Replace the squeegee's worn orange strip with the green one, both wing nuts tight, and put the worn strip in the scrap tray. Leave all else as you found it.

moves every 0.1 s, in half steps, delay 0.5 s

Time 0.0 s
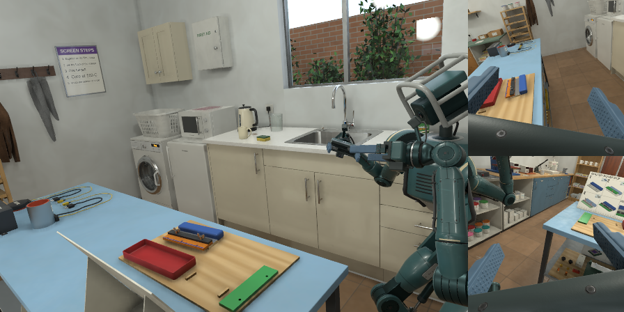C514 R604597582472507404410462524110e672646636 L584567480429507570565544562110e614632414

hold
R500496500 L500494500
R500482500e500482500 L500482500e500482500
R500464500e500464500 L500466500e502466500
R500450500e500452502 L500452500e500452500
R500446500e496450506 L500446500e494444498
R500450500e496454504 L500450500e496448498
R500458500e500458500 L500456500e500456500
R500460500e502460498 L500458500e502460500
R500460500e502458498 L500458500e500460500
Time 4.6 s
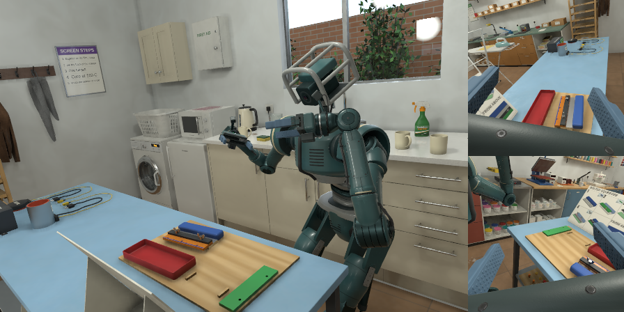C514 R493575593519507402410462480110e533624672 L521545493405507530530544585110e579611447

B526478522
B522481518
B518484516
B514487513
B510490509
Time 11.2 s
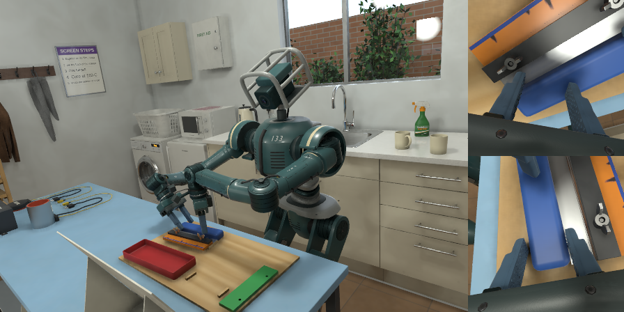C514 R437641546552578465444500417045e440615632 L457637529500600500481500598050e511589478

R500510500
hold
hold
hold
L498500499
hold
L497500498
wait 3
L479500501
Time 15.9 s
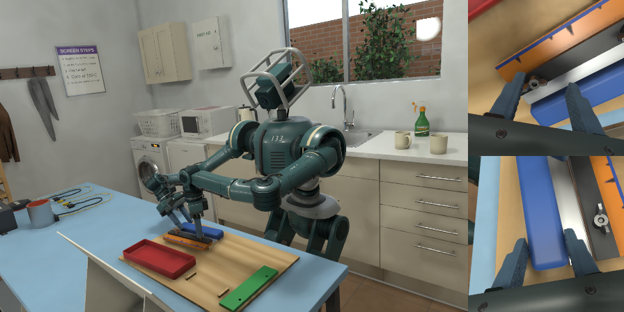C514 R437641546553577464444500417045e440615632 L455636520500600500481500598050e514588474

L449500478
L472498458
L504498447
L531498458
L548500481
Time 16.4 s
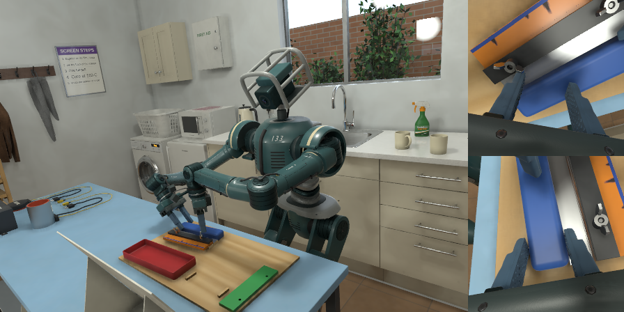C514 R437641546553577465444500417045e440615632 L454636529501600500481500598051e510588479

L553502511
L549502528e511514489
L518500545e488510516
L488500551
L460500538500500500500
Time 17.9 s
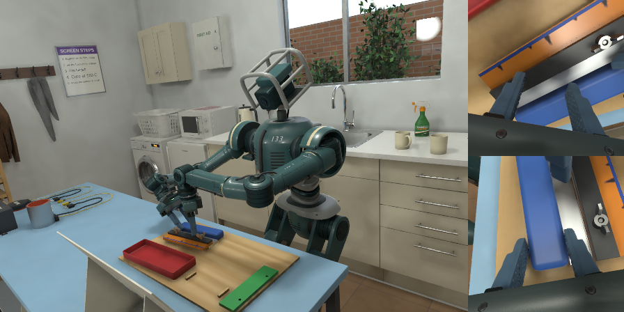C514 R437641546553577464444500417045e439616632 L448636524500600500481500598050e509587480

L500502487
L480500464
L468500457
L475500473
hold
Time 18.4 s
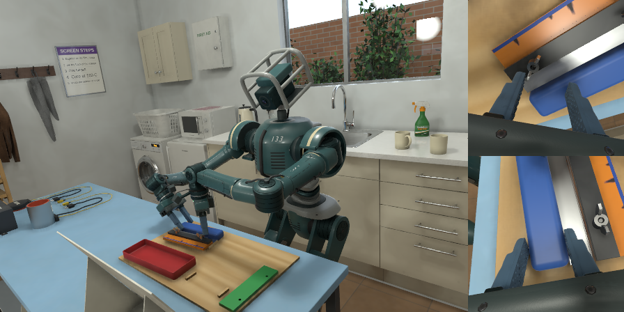C514 R437641546553577464444500417045e440616632 L459635524500600500481500598050e515588474

L497500500
hold
L498502499500500500480
L500510500500494500500
L500516500500490500461
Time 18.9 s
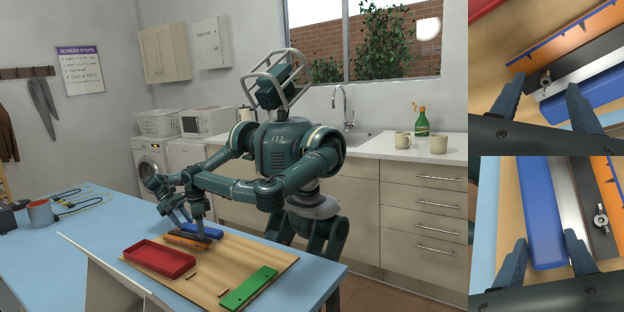C514 R437641546553577464444500417045e440616632 L455636517500600500481500598050e515588473

L500514500500492500500
L500506500500496500500
hold
hold
hold
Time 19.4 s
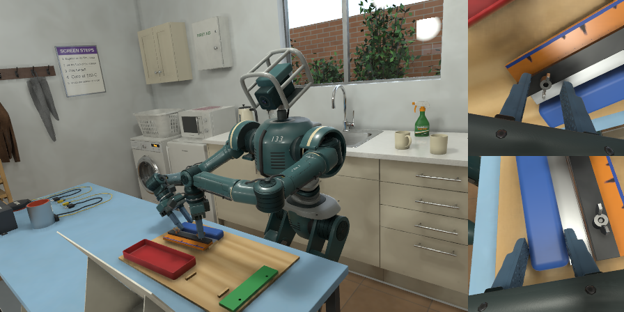C514 R437641546553577464444500417045e439616632 L455637517500600500479500598032e515588473

L500498500
L500492500
L500484500
hold
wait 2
R502506501 L507488495
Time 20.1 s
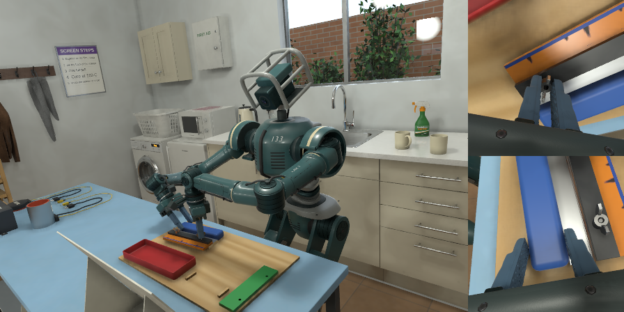C514 R437641546553577464444500417045e440616632 L455638517500600500476500597013e515589473

R502502501502500501514 L520480488500502500500
R502500501 L543484471500504500500
L566498458500504500500
L577508451501504498500
R500498500 L573516456501506498500
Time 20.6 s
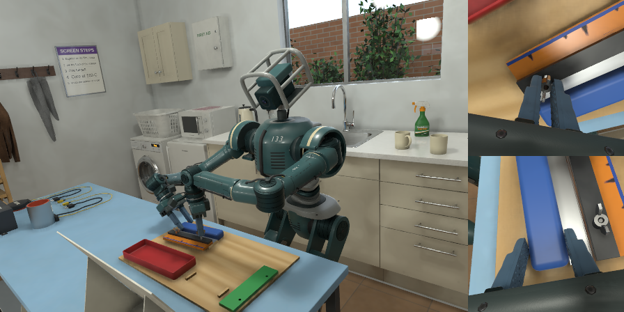C514 R437641546553577464444500417045e440616632 L455636517500600500476500597013e515588473

R497482500 L552530467
R498466499503502502500 L529544482
R495454493508506506500 L512548491
R492456484516514512491 L504542498
R489470476524522521500 L501532498
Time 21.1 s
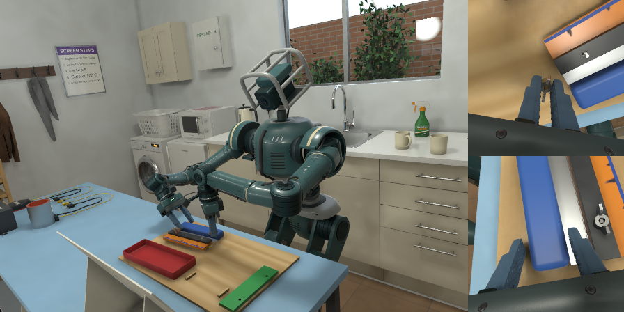C514 R437641547552577464444500417058e440616632 L469634508500600500479500598013e526588463

R487488472529526528500 L498520499500500500515
R483498469531528529500 L498508499
R483500469531530529500e478458447
R483500469532530527500e475442447
R482500471532530530500e478436444 L500496500
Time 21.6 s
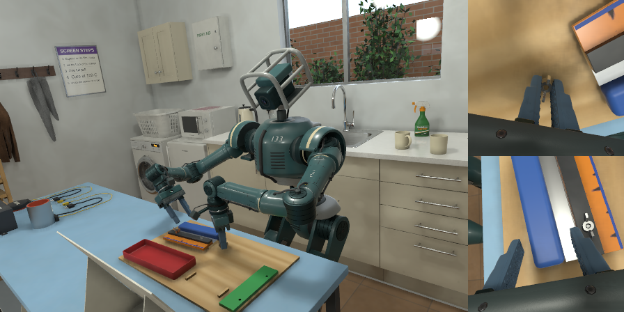C514 R436632544545583468438503421053e437612629 L475644505500600500481500598013e534593458

R485500473529526528500e483438444 L500480500
R487498477524524524500e489442446 L499458502
R491498488515516514500e495462468 L499438504500504503500
R495498496506506505500 L497430510501510508500
L494448521504522521500
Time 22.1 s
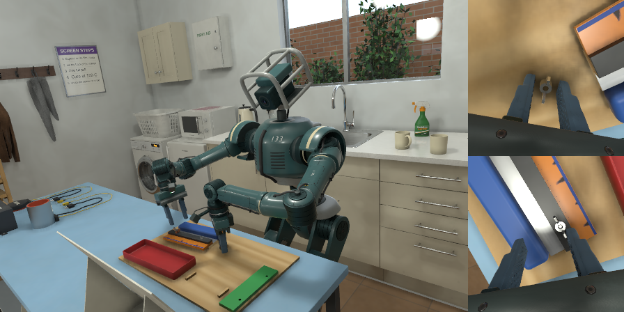C514 R432631536515598486419504441050e431602617 L475646505500600500481500598028e534594459

L490472533507534531531
L489492537507540536500
L488498539507542536500
L488504541507542536500
L488504541509542537500
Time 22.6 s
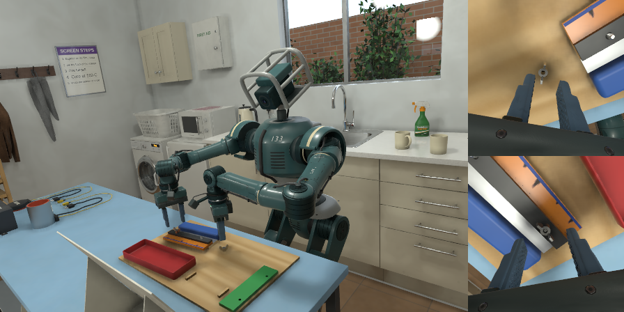C514 R429631533500600500411500453050e428590606 L474633506496600501486499599028e534588458

L489504543508542539500
L491502541506540538500
L492502539507538533500
L494500533507534531500
L497500520505520519500
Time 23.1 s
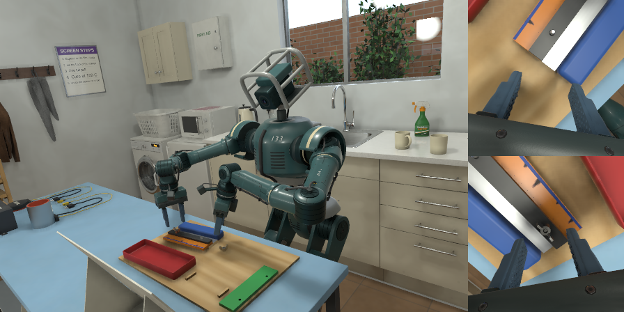C514 R429631533500600500412500453050e429590606 L471631516467593514523493597059e540591455

L499500507
hold
L500500500500500500500
hold
R503502502 L500502500
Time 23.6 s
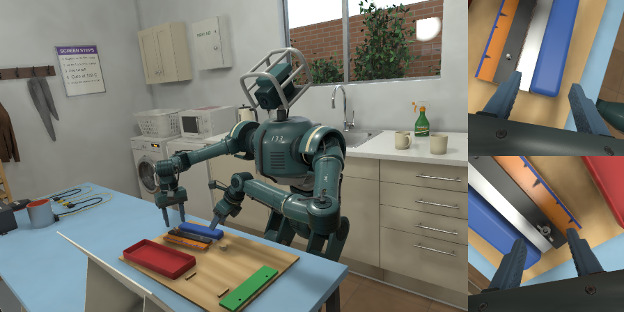C514 R429631533500600500412500453050e428590606 L470631526448579534555500584059e549598454

R514506511 L493512505500502500500
R528510522e497498523 L487524510500504500500
R539514531e495492532 L485534513
R544514535e497494530 L485538513500502500500
R533520526 L487534510
R516524512 L491528505
R505518504 L495518503
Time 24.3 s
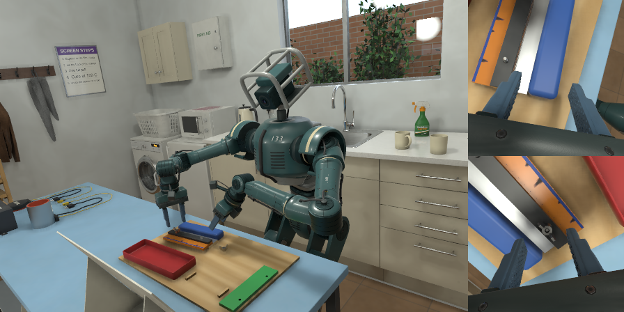C514 R431631533500600500412500453050e428591607 L469632527448578535556500583059e550600454

hold
L500500500
L501500498500500500472
hold
L500500500
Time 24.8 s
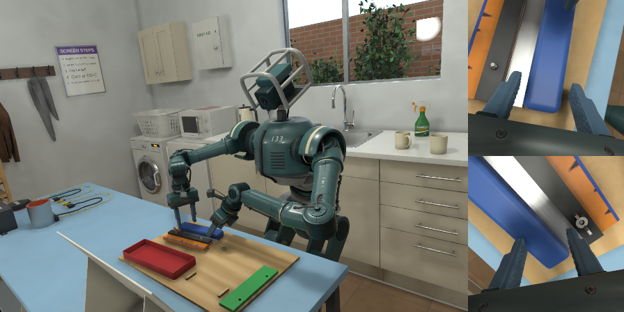C514 R439636540500600500412500453050e428591614 L466640529449578536558500582059e547604456

hold
hold
L500506500
L500510500
L500512500
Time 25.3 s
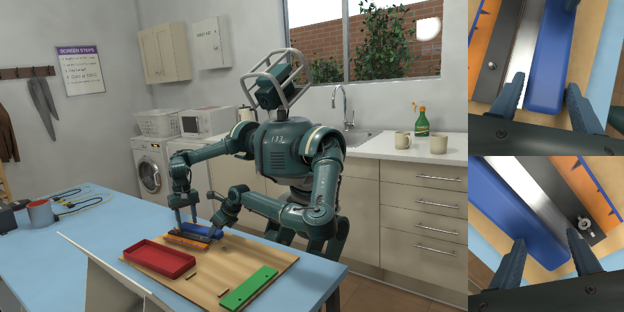C514 R439637540500600500412500453050e428591614 L465641530449578536558500582046e547605457

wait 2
R479500507
R460500509
R457500489
R470500464
R492500448
R512500449
R534500463
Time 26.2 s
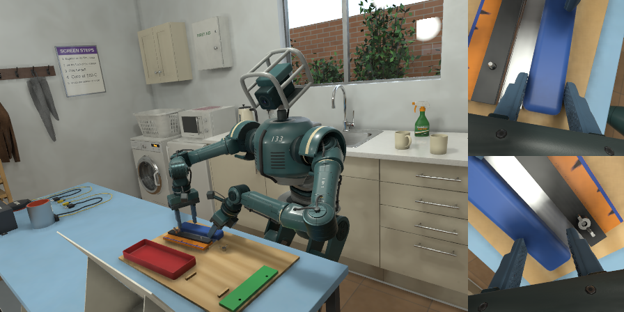C514 R438637540500600500412500453050e428591614 L465641530448577536558500582045e547605457

R549500480
R545500510
R533502539
R510500549
R487500549
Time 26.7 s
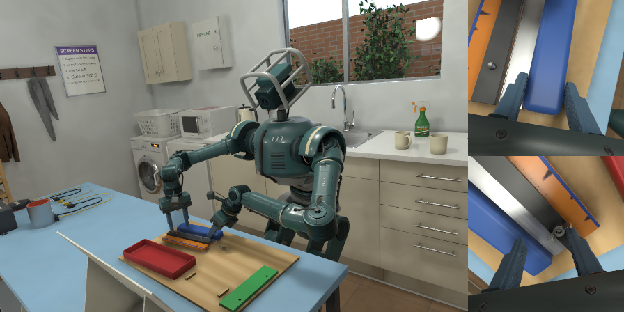C514 R433637533500600501411501454050e428591608 L465641529447577535555500583045e547605457

R463500537
R451500520
R454500487
R467500464
R487500452
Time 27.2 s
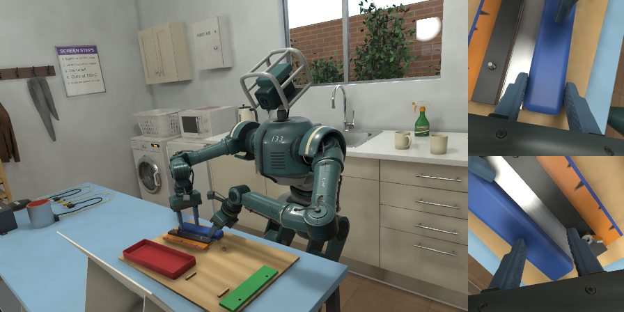C514 R441637536500600500412500453050e428592610 L465641530448577537558500581045e547605457

R511500450
R535500462
R550500478
R545500510
R534500537
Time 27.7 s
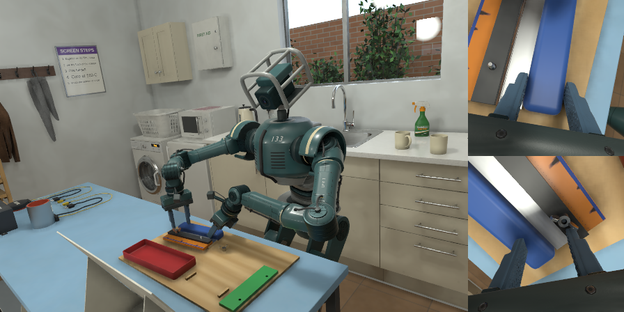C514 R432636538501600501412501453049e428591612 L465641530448577537557500582045e547605457

R512500550
R486500547
R464500536
R452500519
R453500489
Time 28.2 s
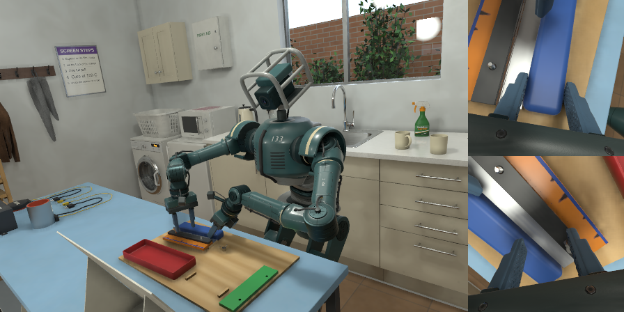C514 R439636532500600500412500453050e429591605 L465641530448577537558500582045e547605457

R464500464
R487500452
R511500450
R535500462
R550500478
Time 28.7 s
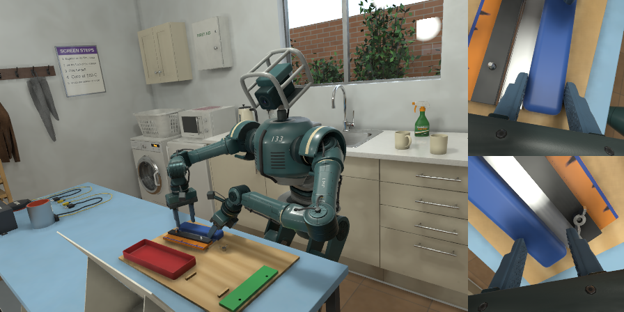C514 R436636541501600500412500453049e428591615 L465641530448577537558500581045e547605457

R545502510
R534502537
R512502550
R487500549
R464500536
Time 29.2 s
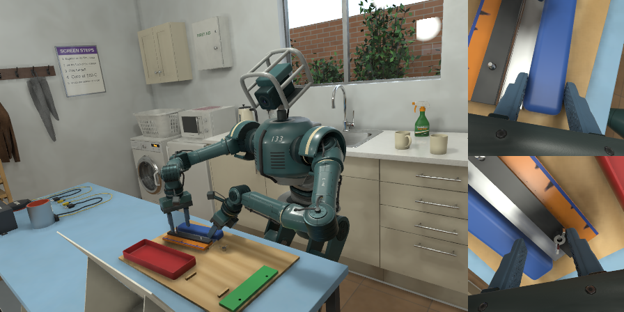C514 R435636532500600501411501454050e429591606 L465641529447577536556500583045e547605457

R452500519
R453500489
R466500466
R487500452
R510500452
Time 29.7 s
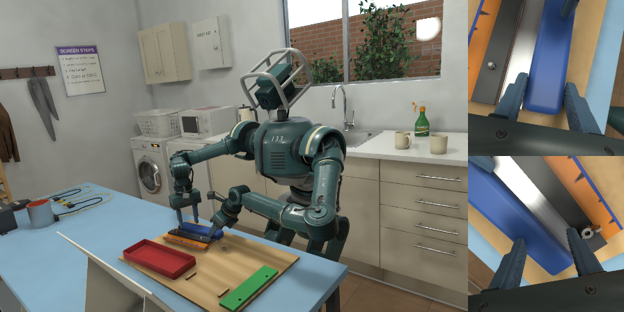C514 R440636539500600500412500453050e428591613 L465641530448577537558500581045e547605457

R534500460
R548500477
R547500509
R536502536
R510502549
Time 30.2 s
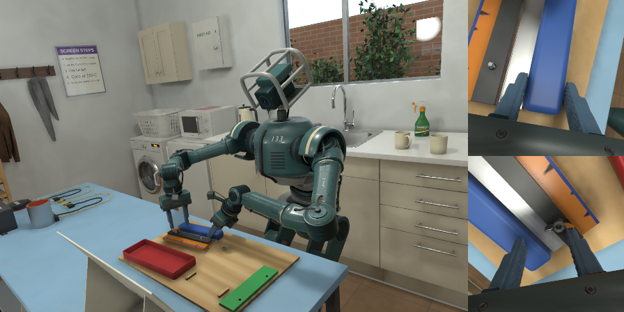C514 R432636536501600501412501453049e428591610 L465641530447577537557500582045e547605457

R486500547
R465500538
R453500521
R453500489
R464500464
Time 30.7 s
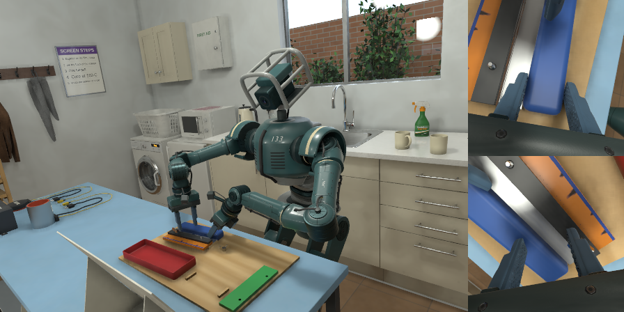C514 R441636534500600500412500453050e429591607 L465641530448577537558500582045e548605457

R487500452
R511500453
R533500465
R540502478
R521502489
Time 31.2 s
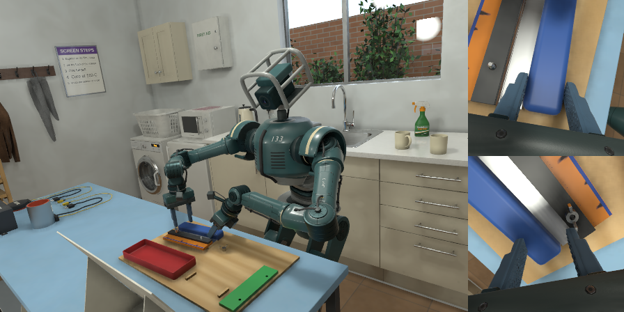C514 R434636540501600500412501453049e428591615 L465641530448577537558500581045e548605457

R487502497
R460500509
R451500517
R465500513
hold
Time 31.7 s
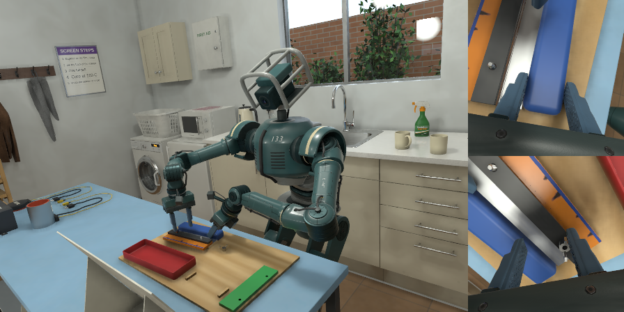C514 R437635531500600500412500453050e429591604 L465641530448577537558500581045e548605457

hold
R500500500
R500502500500498500480
R500504500500488500500
R500510500500476500500
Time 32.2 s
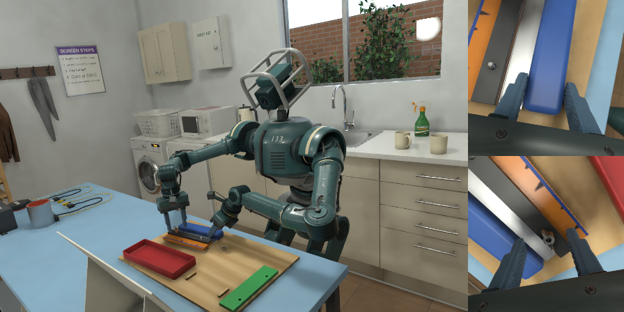C514 R430636533500600500412500453050e428590607 L465641530448577537558500581045e548605457

R497512500500470500500
R497510500500472500500
R498506499500482500500
R500504500
hold
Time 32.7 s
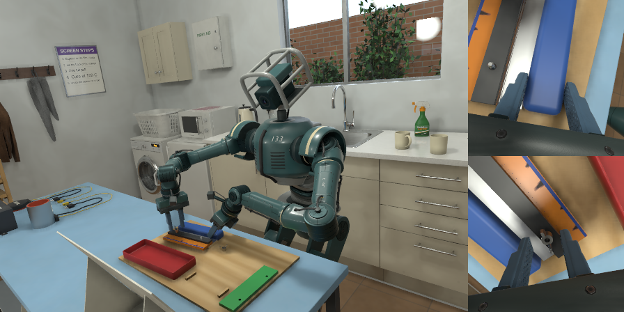C514 R430636532500600500414500448030e428590607 L465641530448577537558500581045e548605457

R500500500500500500477
hold
hold
hold
R500502500
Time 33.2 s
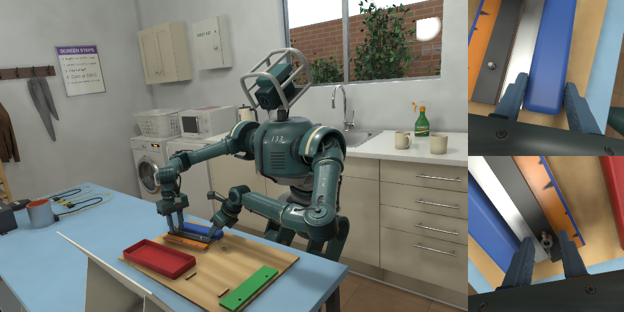C514 R430638533500600500424500435030e428591607 L465641530448577537558500581045e548605457

hold
R499500502
R499492502
R500486500
R500488500
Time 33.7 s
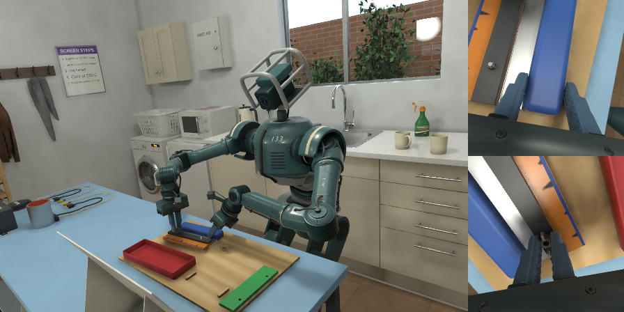C514 R430638532500600500424500435013e428591607 L465641530448577537558500581045e548605457

hold
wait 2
R492488507500502500500 L500506500
R481480518500506500500 L500502500498500496514
R456484539500510500500
R437498557500516500500
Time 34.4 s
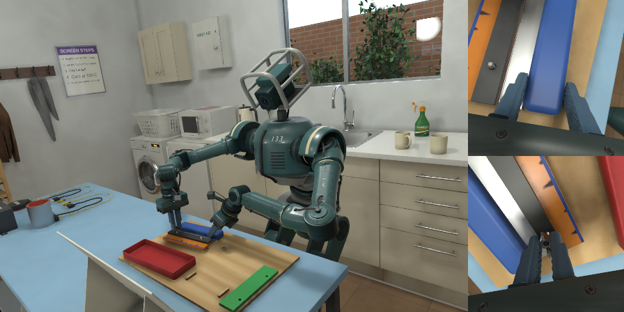C514 R430636533500600500424500435013e428590607 L465641530448577537558500581045e548605457

R426504569500520500500
R424506570500520500500 L498496499
R428510566500518500500 L501478498
R441520553500514500500 L498456499
R460536535502510501500 L481444495498500499500
R482550516 L459446491497500495478
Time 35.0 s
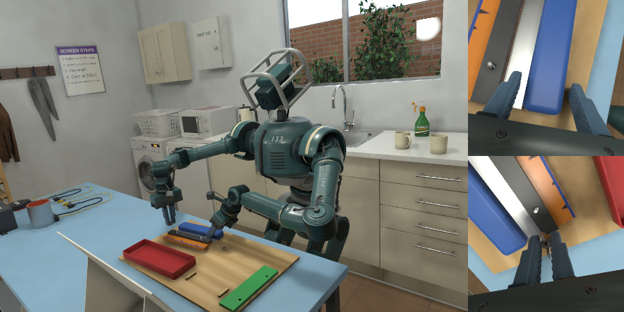C514 R422633540500600500420500440013e427588614 L465641530449578537558500581059e547605457

R495554506 L434458484495500491500
R499546502 L418472479491500488500
R500532500 L424482481493500489500
R501520498498500499515 L447488486495500493500
L473494492
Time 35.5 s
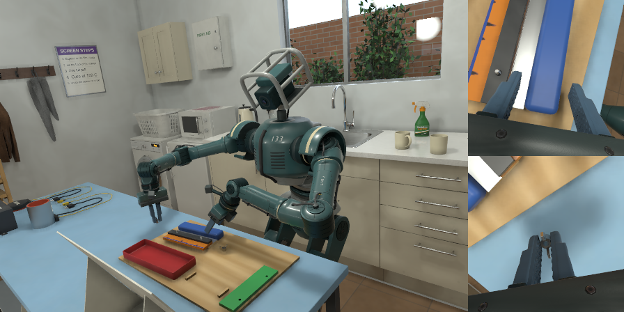C514 R406637555500600500412500453013e428588626 L464634529449578536558500581059e544601456

R500502500 L490498497
hold
R500496500
R500480500
R500460500
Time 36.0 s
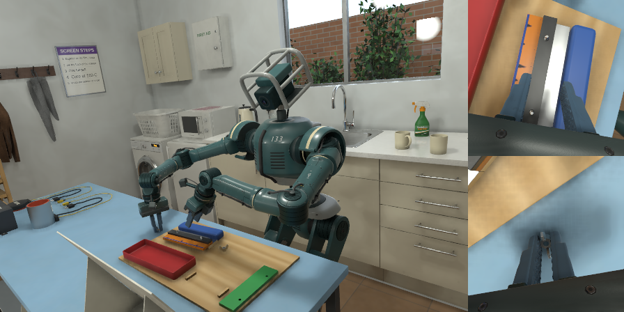C514 R405648555500600500412500453013e429592627 L447627525456584532558500581037e529594462

R500440500
R500428500
R500434500
R500450500
R500474500
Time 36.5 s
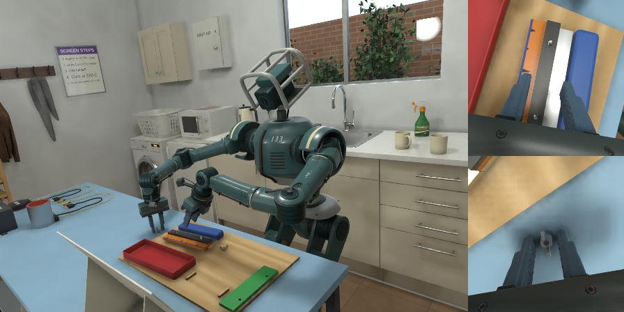C514 R405646555500600500412500453028e429592627 L445627525456584531558500581037e528593462

hold
hold
hold
hold
hold
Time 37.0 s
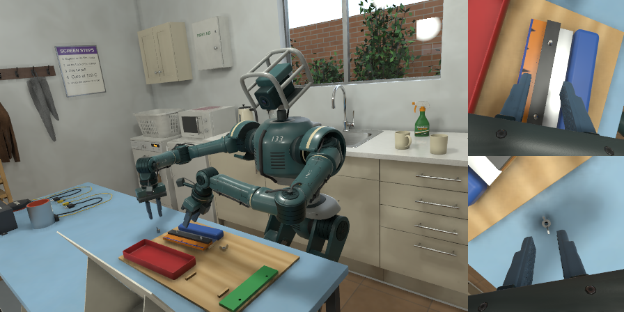C514 R405631555500600500412500453028e428586626 L445627525456584531558500581037e528593462

L502500501
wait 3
L492518504
L484536510
L479552514
L479554514
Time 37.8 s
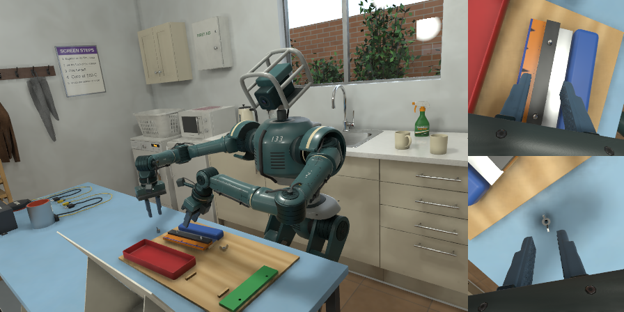C514 R405630555500600500412500453028e428586626 L445627525456584531558500581037e528593462

L485546509
L495532503500500500473
L500518500
hold
hold
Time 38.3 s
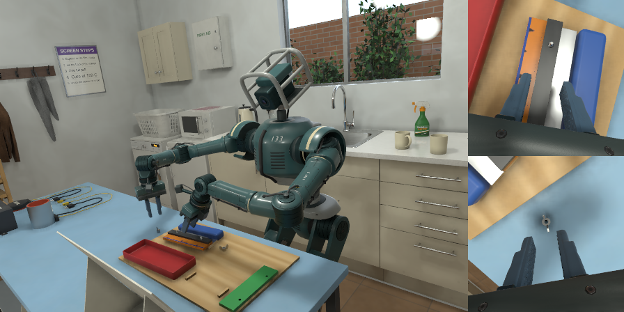C514 R405630555500600500412500453028e428586626 L442634527456584531558500581037e527596465

L500500500
L500488500
R502500497500500500538 L501470498
R515498484495494496500 L502448497
R534498466489486489500 L510438490
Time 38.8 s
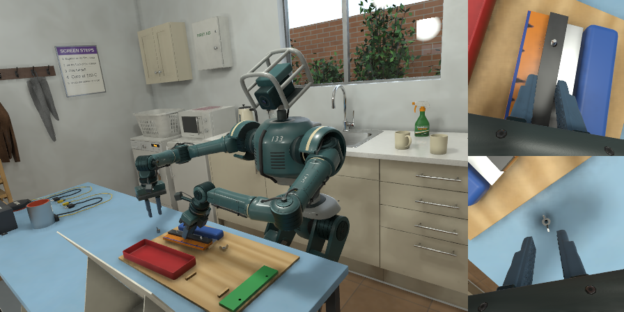C514 R405630555500600500412500453028e428586626 L441640528456584532558500581023e526600467

R555496446481478482500 L533444465
R570496430474470477500 L558456436
R580492420471466475500 L573466417
R584492416471466472500 L576468412
R581492419473466473500 L575468414
R575494427473468476500 L575468417e595478463
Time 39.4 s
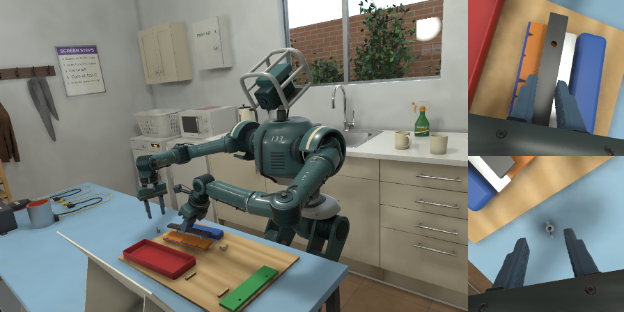C514 R408630552504600496414502449048e428586625 L442631527456584531558500581023e526596465

R561492441476474481500 L577468415e602474468
R542494462485484486500 L575468417
R522496479492492491500 L574466416
R508500493 L577468415501500498500
L575470417
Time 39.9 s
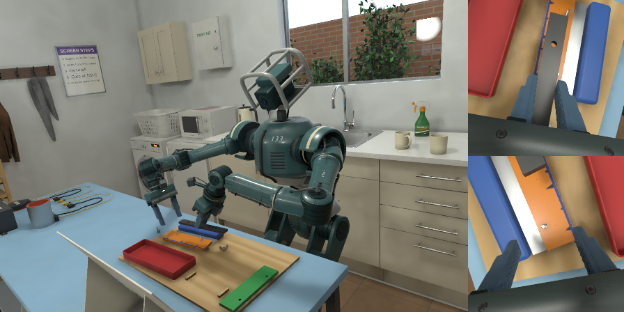C514 R428628532529593478433504426066e428592616 L459622507456584531558500581023e546591453

L577468415
L573468417500500500500
L569470422
L555478436
L539484457500500500500
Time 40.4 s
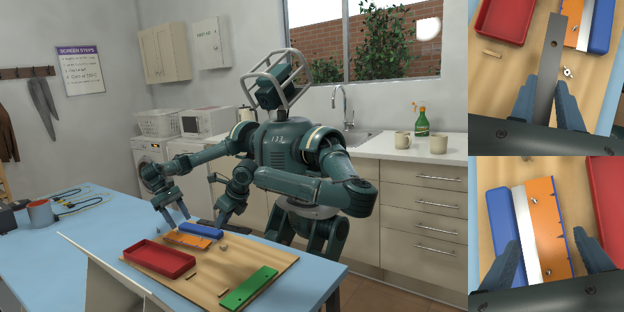C514 R438627523543586472444501417066e429595610 L478614485456584531558500581023e572586447

L520492478
L506496492
hold
hold
R505514497503500500500
